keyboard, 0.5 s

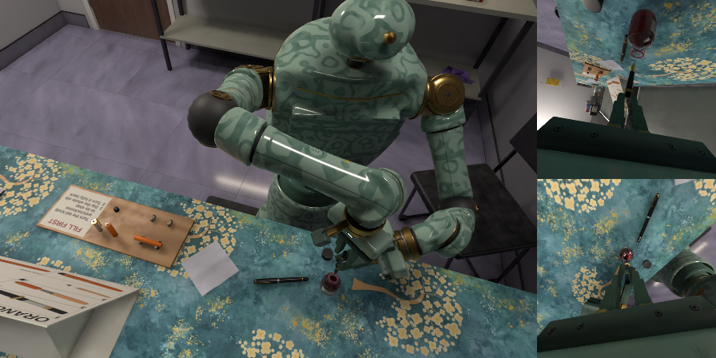R 174 604 282, 0 100 0, -62 0 78, 20. L 178 652 284, -88 47 -9, 10 0 -99, 8. Base. Camera 1563, 2 79 61, 100 -3 0

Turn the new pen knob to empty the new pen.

R> e33 x14 L> x2
